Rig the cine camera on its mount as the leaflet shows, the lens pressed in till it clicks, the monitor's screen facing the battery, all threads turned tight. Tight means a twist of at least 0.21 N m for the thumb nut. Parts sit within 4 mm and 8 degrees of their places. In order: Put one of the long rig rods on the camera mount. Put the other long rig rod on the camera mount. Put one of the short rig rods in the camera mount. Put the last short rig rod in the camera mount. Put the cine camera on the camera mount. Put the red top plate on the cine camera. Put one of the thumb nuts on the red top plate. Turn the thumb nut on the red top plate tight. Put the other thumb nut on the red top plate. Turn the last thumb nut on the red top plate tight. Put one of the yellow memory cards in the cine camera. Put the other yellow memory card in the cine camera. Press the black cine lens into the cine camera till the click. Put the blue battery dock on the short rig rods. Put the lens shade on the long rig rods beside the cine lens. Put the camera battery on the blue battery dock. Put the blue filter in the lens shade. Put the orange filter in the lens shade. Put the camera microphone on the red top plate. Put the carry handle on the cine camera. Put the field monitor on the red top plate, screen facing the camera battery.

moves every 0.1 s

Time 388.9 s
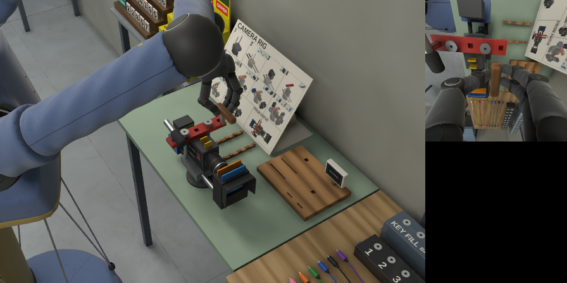C545 R499770559511598485584499554015t500480676i515518678m485518678e485652470

R442490498499501500500e469457511
R454503499499500500500e482476512
R468515500499500501500e499499509
R485516501
hold
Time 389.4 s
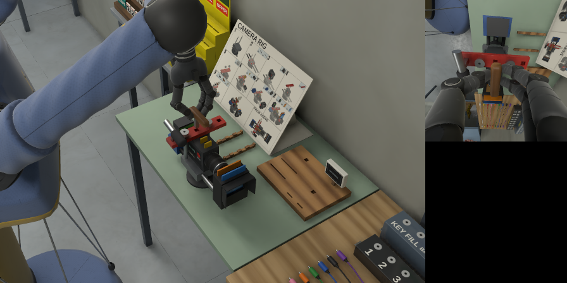C545 R483773558511598484584499554015t500480676i515518678m485518678e478641474

R498500501
hold
R497498501
hold
R499501501
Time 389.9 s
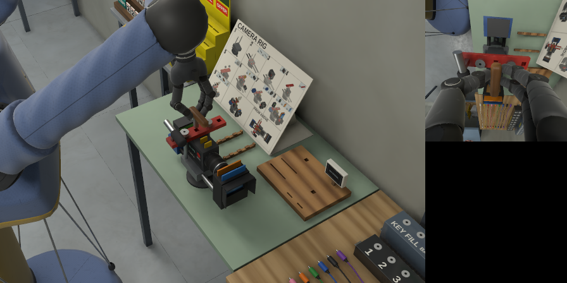C545 R482773558511598484584499554015t500480676i515518678m485518678e478642474

R498505500
R497508500
R498508500
R499505501
R499504501
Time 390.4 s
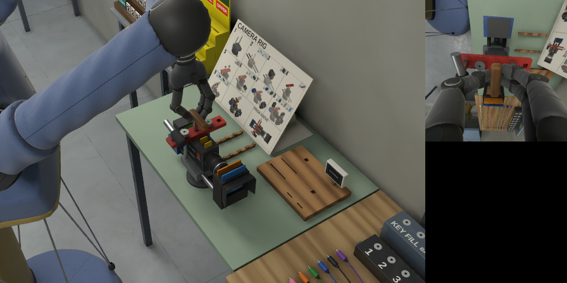C545 R482776558511598484585499553015t500480676i515518678m485518678e479643475

hold
hold
R499501500
R499498500
R498495500
